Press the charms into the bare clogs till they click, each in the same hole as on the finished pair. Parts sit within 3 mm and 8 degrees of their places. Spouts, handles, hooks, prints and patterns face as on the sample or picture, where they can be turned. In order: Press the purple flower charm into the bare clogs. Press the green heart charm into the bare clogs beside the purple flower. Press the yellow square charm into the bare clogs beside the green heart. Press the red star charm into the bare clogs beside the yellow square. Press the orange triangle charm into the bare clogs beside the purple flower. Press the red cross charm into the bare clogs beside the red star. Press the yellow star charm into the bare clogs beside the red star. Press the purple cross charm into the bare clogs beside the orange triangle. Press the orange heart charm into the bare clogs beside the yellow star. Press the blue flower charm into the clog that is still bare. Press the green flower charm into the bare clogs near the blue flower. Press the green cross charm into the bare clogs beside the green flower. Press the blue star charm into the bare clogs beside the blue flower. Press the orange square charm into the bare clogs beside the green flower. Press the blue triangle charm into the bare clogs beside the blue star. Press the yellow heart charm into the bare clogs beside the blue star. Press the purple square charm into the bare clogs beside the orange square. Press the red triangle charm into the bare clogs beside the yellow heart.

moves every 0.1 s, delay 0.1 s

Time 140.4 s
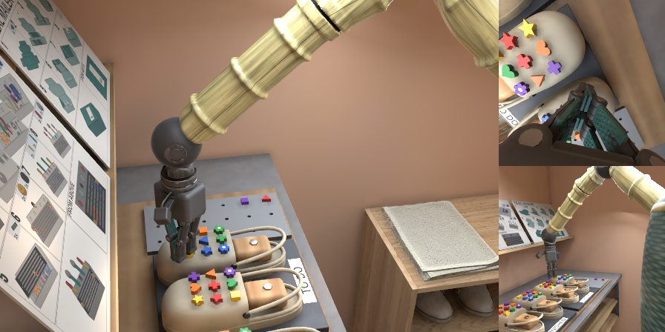C532 R470687480500600501419500559000e563554484

hold
R501504500
R501493502498500500519
R505489513499504500500
R510488526500508500500
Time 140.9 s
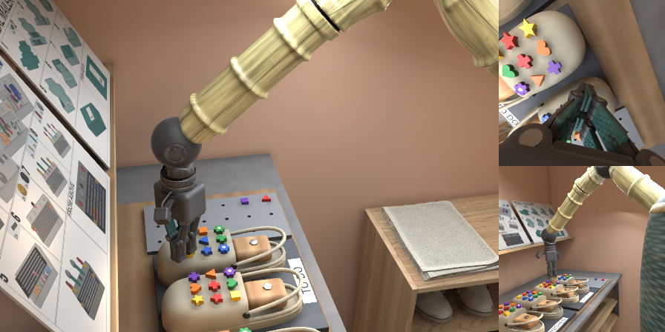C532 R470686480500600500419500559000e564553485

R515492539500511500500
R516496548500513500500
R517498553500514500500
R518499552500514500500e510495519
R517499551500514500500
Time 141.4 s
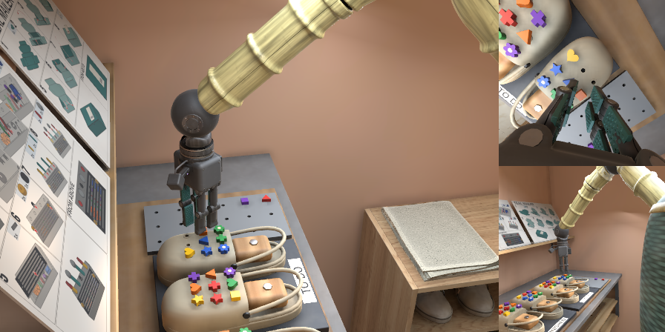C532 R478683502500600500433500574025e571549494

R517501550500514500500
R517505551500514499500
R517508551501514499500
R516515549501514500500
R515522545501514500500
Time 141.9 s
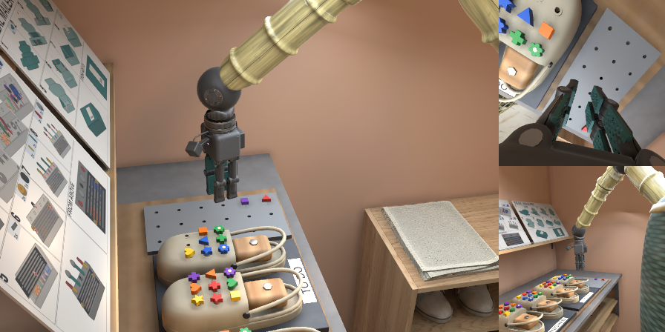C532 R487684530500600499455501589025e575548506

R514528540501514500500
R511531534500513500500
R509526524500511500500
R506519515501508500500
R503509507501504500500
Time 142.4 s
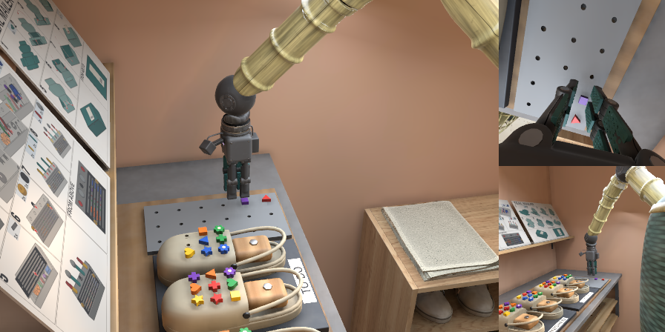C532 R494699550500600499478501598025e572556517

hold
hold
hold
R500506499
R500512499500501500500
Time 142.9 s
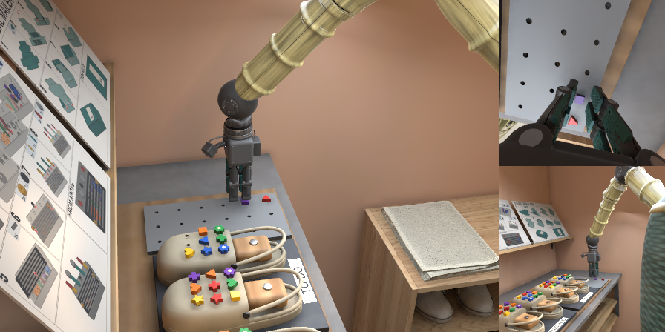C532 R495701552500600500482500598025e571557517

R500513499
R500508500
hold
R501500499
R500500499500500500486
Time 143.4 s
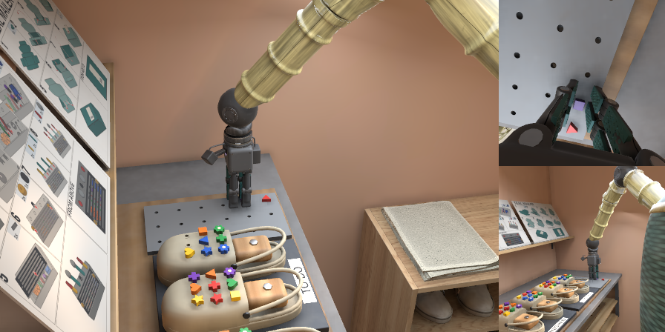C532 R495706552500600500483500599025e569560518

hold
hold
hold
R501498499
R501491499500500500494
R499483498
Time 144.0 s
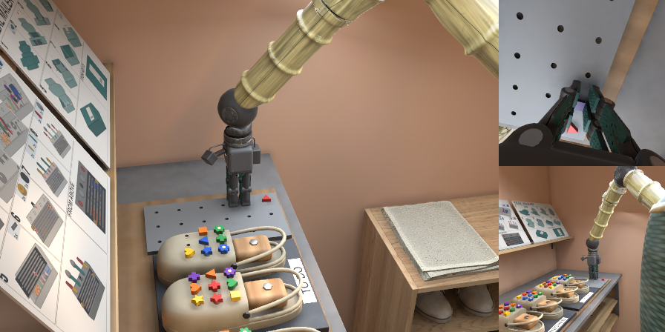C532 R495706552500600500483500599016e569560518

R496476492
R492472483
R487468474
R483464467500499500500
R481465461e501486467
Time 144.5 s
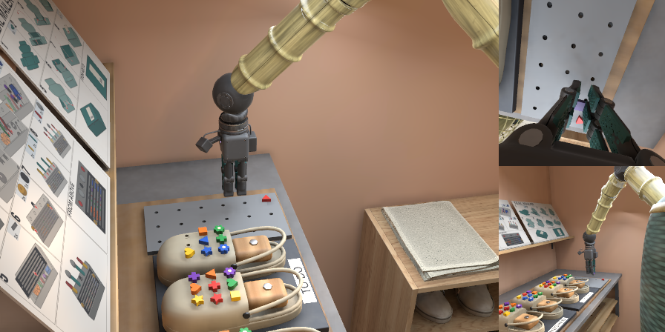C532 R492693545500600500483500599016e572553512

R479472458e497490466
R476480455e494495468
R475487453e491500470
R476495452500499500500e489504471
R475499451
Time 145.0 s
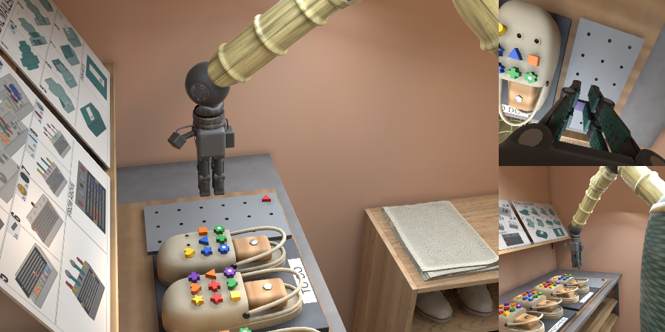C532 R480680523500600500482500598016e570549494

R476503453
R478505457
R484506467
R489506478
R495504489
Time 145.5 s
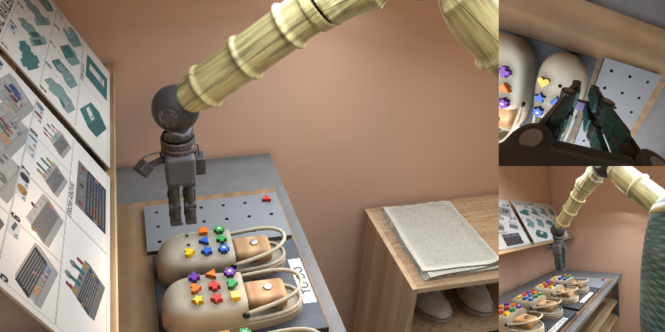C532 R468681500501600500481500598016e563554480

hold
hold
hold
R500504500
R500509501500501500500
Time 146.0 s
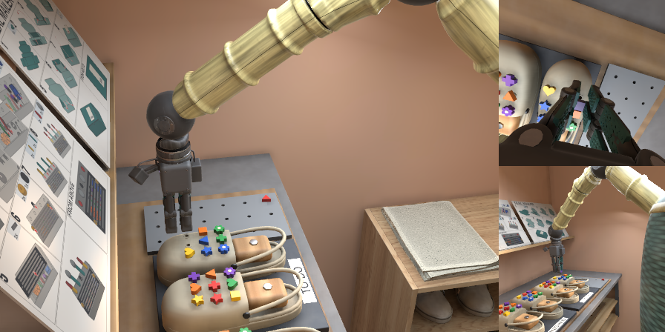C532 R466682497500600500481500598016e562555479

R500512501
R500510500500500500510
R500505500500500500507
hold
hold
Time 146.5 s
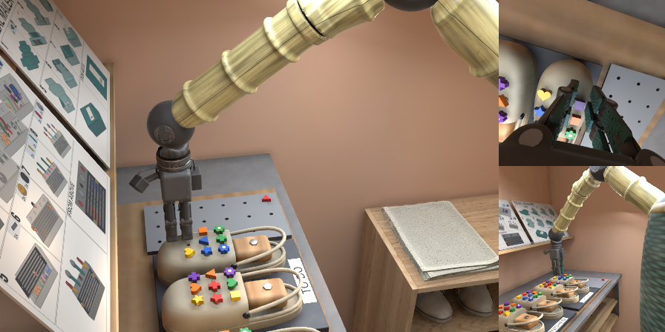C532 R466687497500600500482500598023e560557479

R500498499
R500494499
R500490499500500500477
hold
R501497500
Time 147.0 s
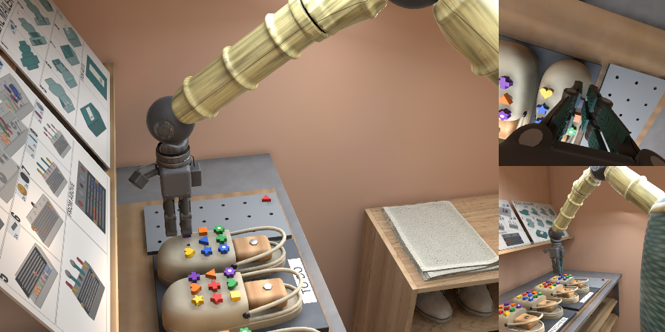C532 R466684497500600500482500598000e561556479

hold
R500501500
R500504500
R499507500
R499509500
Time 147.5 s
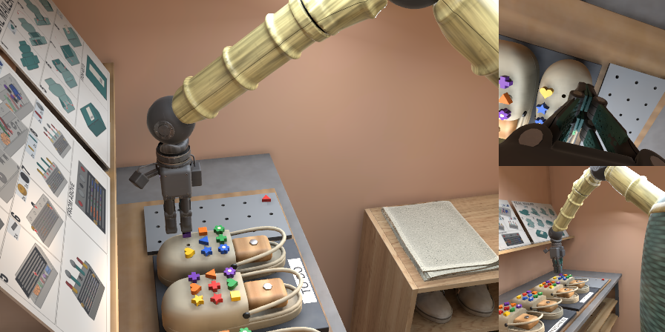C532 R466685497500600500482500598000e561556479

R500510499
R501513499
R500517499
R500517500
hold
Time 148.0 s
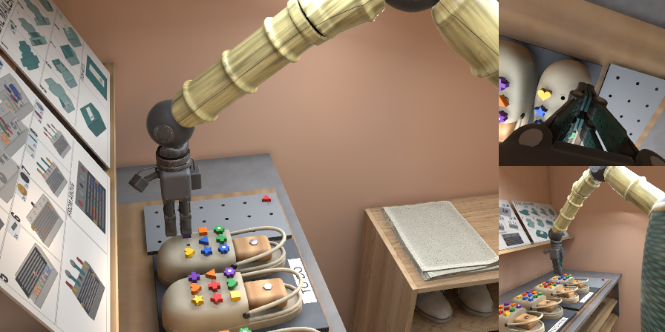C532 R466687497501600500482500598000e560557479

hold
R500504500
R502493501500500501521
R507489509
R514488519500501501500
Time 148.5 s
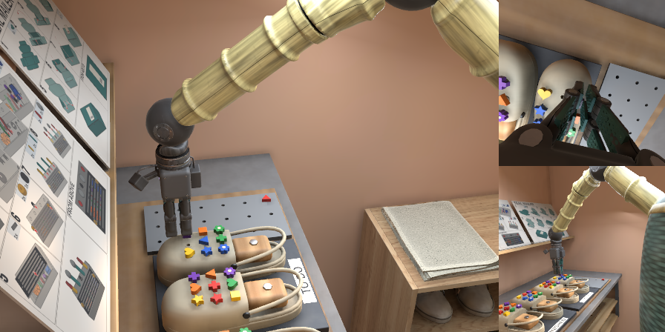C532 R466685498501600500482500598020e561556479

R522492530499502500500
R526496538499503500500
R529498543500503500500
R532499544501503500500e516488521
R532499544501503500500e516490522
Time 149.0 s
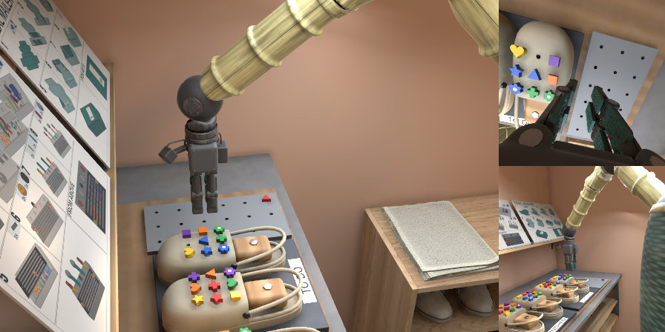C532 R480682517500600500486500599027e569549490

R532501545500502500500e516492525
R531506545500502499500e513495526
R531511545500503499500
R529518541500503500500
R528526538501502500500
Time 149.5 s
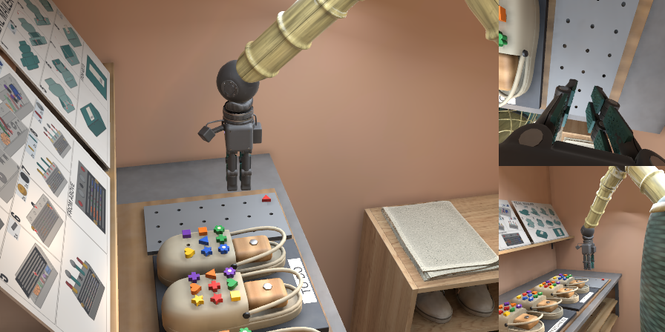C532 R497686541500600499491501600027e577546504

R523529532501502499500
R517528524500503499500
R512522517
R508514510501501500500
R505507505
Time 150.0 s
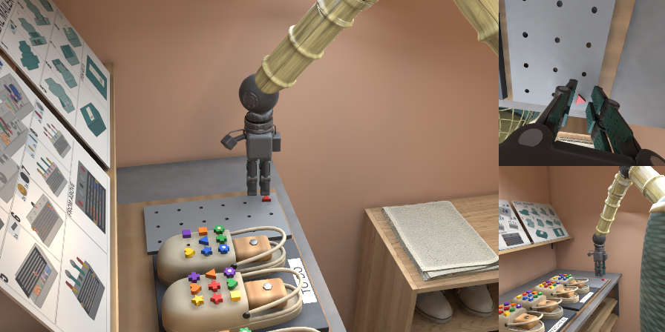C532 R507699555500600499495501600027e577551517

hold
hold
hold
R499506499
R499512499
R499513500
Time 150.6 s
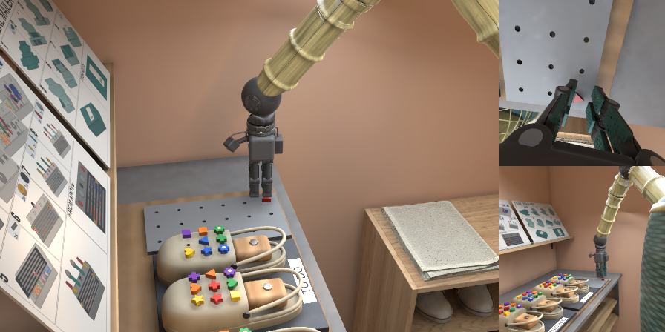C532 R508702556500600500495500600027e576553518

R500509500
hold
hold
R500499499500500501486
hold
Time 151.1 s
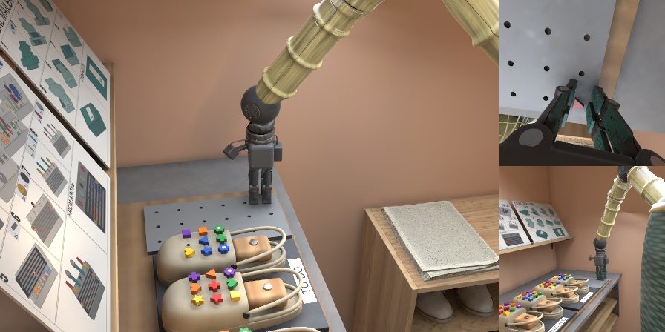C532 R508706556500600500495500600027e574555519

R500500500500500500500
hold
R500498499
R500491499500500500493
R500483499500500500504
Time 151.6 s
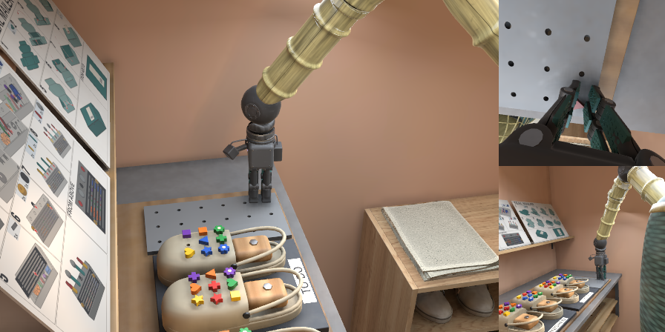C532 R507705556500600500495500600018e574555519

R496477492500502500500
R490473483500504500500
R484467474500506500500
R481464468500507500500
R478466463500507499500
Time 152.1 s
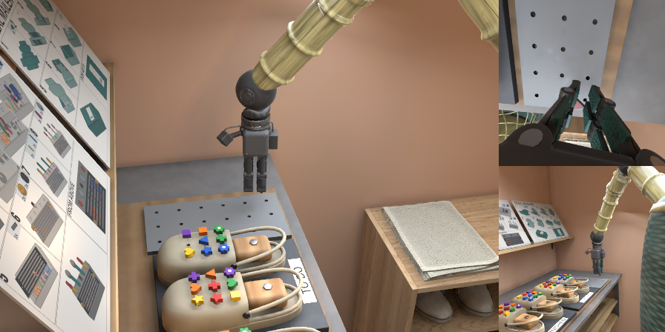C532 R503693549500600500501500600018e577548511

R476472459500507499500
R474482457500507500500
R472488455499507501500e489502463
R472494454499507500500e486506463
R471498453500507500500
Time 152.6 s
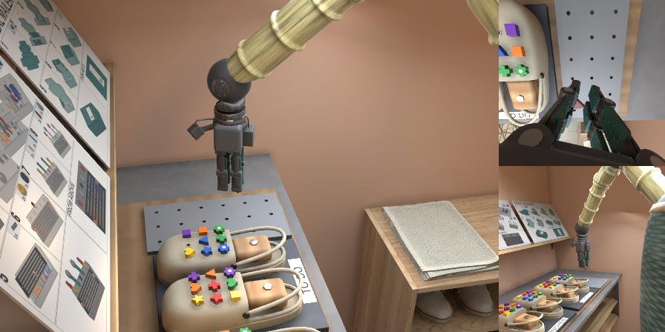C532 R490680527500600500514500599018e574545490

R471500453500507500500
R472501453500507500500
R473503455499506501500
R475505458499506501500
R481506469500505500500
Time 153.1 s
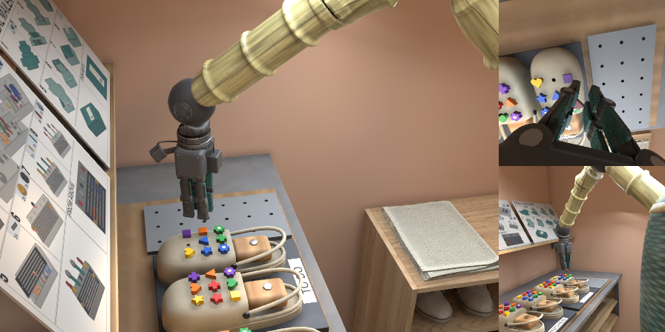C532 R474680502501600500527500596018e566551472

R487506479500504500500
R494503490
R499500497
R501500500
hold
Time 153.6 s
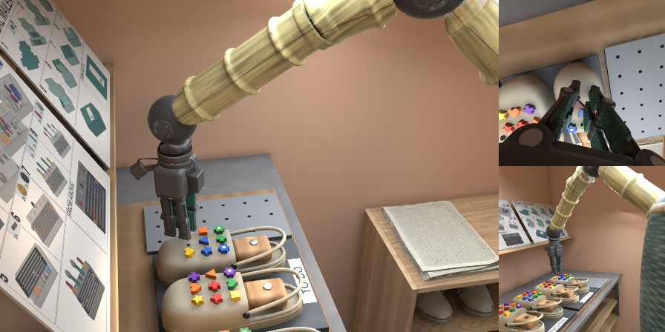C532 R468682492500600500533500595018e562555465

R500501500
R500505500
R500509501
R500509500
R500507500500500500510
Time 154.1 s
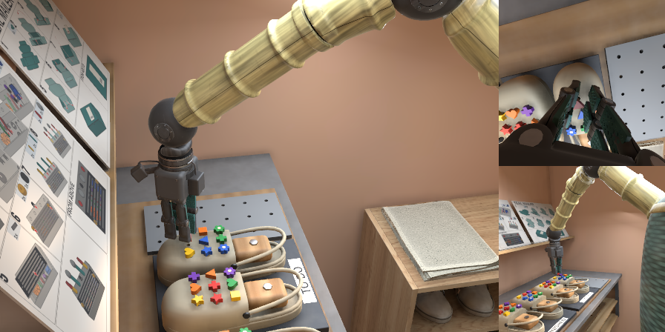C532 R468684492500600500533500595018e561556465

R500503500500500500507
hold
hold
R500499500
R500497500
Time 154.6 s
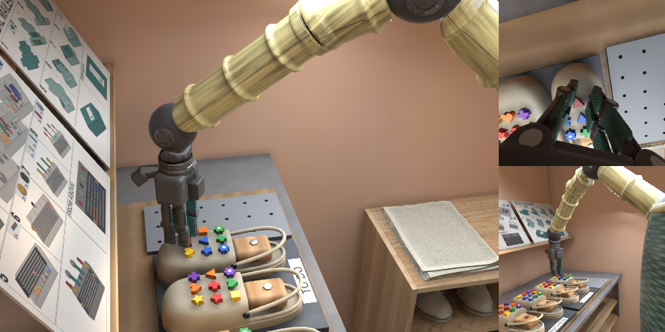C532 R468686492501600500533500595025e560557465

R501494500500500501475
hold
R500498499500500500500
hold
hold
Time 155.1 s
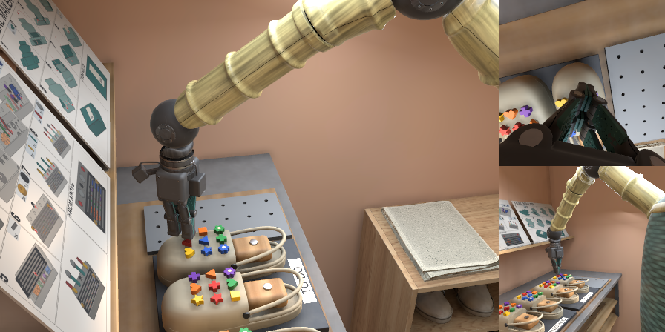C532 R468684492500600500533500595000e561556465

R500503499
R500506498
R500510498
R500511499
R500513499
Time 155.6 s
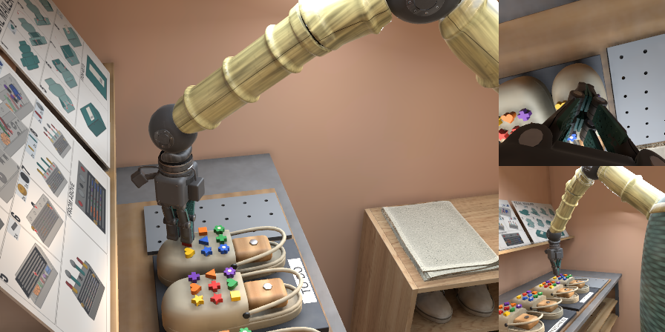C532 R468687492500600500533500595000e560557465

R500516499
R500517499
hold
hold
R500505500
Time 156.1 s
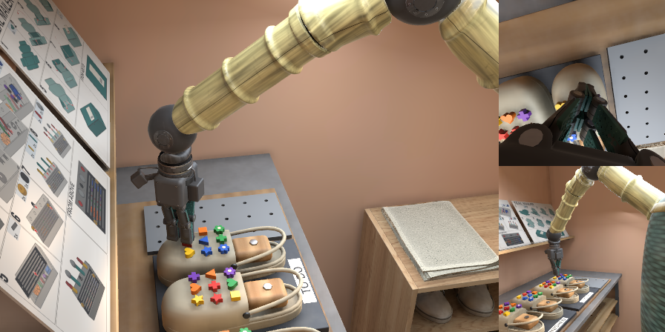C532 R468687492501600500532500595000e559558466

R500492499500500501540
R500482499500500501540
R502473500500500501540
R507466501500500500540e515483494
R511462502
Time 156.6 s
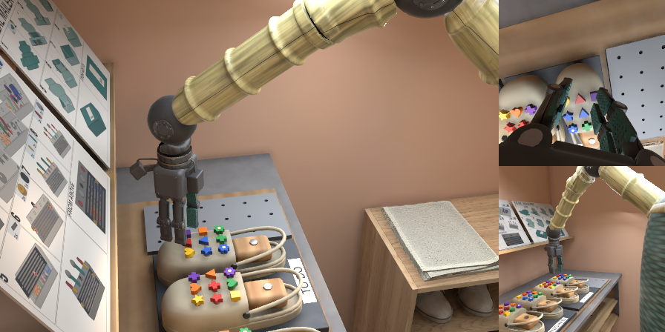C532 R468680492500600500532500595046e563554465

R516464503
R519470503
R517480503
R512487502
R506494501
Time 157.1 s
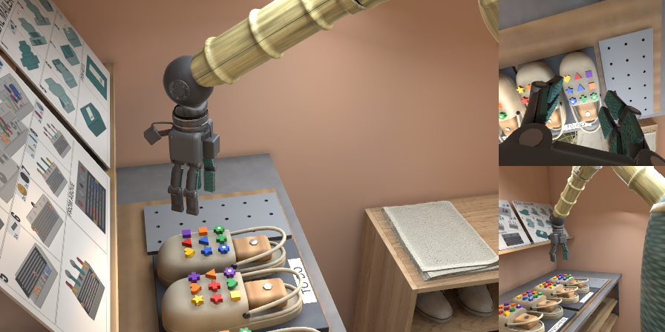C532 R476664493500600500533500595070e574543463

hold
hold
hold
hold
hold
